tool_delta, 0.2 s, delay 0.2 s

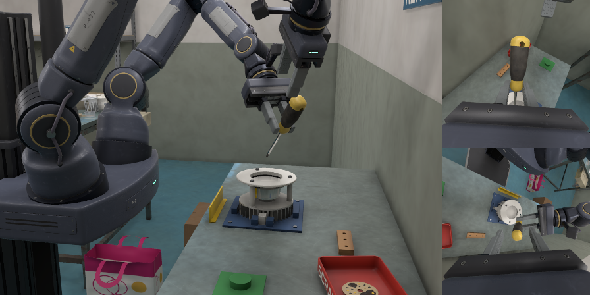R 126 92 902, -15 82 55, -18 -57 80, 56. L 131 202 999, 25 67 -70, -94 -1 -35, 26. Base. Camera 415, 0 24 97, 100 0 0

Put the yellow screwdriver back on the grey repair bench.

R500500498500500500500 L448401478534455456474 B500500500
